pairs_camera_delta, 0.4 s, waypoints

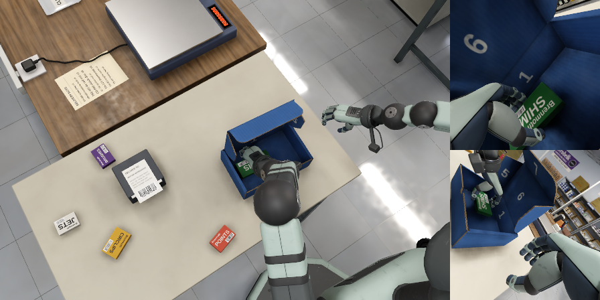R 326 -73 1204, -18 29 94, -87 -49 -2, 38, tips 12 14 104, 18 65 105, 3 65 105, -10 65 102. L 94 42 1253, -1 38 92, 47 82 -33, 47, tips 12 -10 104, 18 -69 106, 3 -70 105, -11 -71 102. Base. Camera 1210, 3 -37 -93

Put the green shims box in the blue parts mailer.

R: position x=+0 y=+0 z=+0 rotation rx=+0.0 ry=+0.1 rz=+0.0 grip=+1 thumb thumb_x=+0 thumb_y=+0 thumb_z=+0 index index_x=+0 index_y=+0 index_z=+0 middle middle_x=+0 middle_y=+0 middle_z=+0 ring ring_x=+0 ring_y=+0 ring_z=+0 | L: position x=-1 y=+9 z=+19 rotation rx=+0.2 ry=+0.0 rz=+0.1 grip=-15 thumb thumb_x=+1 thumb_y=-12 thumb_z=-1 index index_x=-1 index_y=+7 index_z=-1 middle middle_x=+0 middle_y=+2 middle_z=+0 ring ring_x=+0 ring_y=+1 ring_z=+0 | base forward=+0 left=+0 turn_left=+0.0
